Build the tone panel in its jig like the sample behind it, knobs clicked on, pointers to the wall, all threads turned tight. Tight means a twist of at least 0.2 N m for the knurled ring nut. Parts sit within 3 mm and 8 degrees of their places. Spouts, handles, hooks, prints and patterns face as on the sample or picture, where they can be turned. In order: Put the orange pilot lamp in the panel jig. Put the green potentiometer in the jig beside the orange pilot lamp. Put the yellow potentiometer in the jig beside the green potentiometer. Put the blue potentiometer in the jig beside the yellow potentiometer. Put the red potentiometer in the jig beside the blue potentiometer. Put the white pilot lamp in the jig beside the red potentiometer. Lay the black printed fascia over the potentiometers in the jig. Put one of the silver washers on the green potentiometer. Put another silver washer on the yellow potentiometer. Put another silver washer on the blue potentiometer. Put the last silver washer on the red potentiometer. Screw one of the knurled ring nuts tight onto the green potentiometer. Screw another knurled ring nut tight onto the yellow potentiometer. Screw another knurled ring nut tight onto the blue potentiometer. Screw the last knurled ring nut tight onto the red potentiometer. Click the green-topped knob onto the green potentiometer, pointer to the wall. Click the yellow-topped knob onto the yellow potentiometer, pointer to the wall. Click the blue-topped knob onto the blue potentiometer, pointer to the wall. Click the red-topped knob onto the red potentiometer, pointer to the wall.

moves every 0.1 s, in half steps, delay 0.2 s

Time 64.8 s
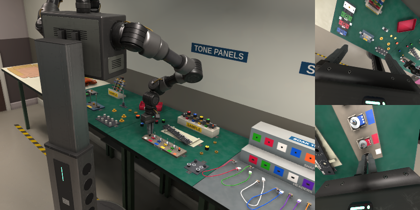C522 R497685595500600500424500435006e550585582 L393565724500600500589500454110e350489679

R500502500500500500517
hold
hold
hold
hold
hold
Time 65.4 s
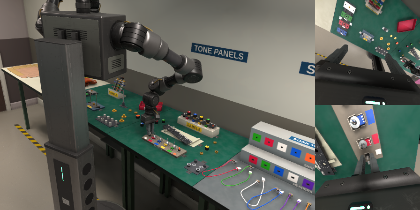C522 R497686595500600500424500435022e550585582 L393565724500600500589500454110e350489679

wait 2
R500492500502512501500
R500482500502530501500
R503470500500556500500
R507462500498582499540e510484500
R519460504500600500500e516478492
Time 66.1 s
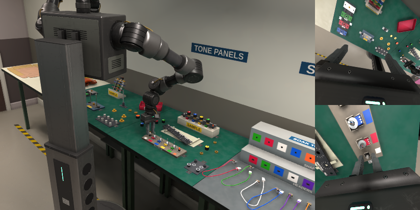C522 R497684596499600500418500442023e551584581 L393565724500600500589500454110e350489679

R531464508500610500500
R551472512500614500500
R565482516500614500500
R577492517500614500500
R581498517500614500500
